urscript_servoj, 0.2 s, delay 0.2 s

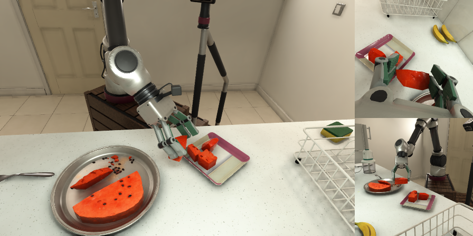R joints -54 17 126 -95 -31 -124, 503 475 1034, -13 69 -71, 97 22 3, 78. Camera 843 691 1412, -66 -46 -60, -61 79 5
servoj([-0.9374, 0.2881, 2.2062, -1.6661, -0.5447, -2.1621])
rq_move(77)

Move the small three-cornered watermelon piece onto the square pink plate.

servoj([-1.0937, 0.3377, 2.1536, -1.7116, -0.5483, -2.1132])
rq_move(91)
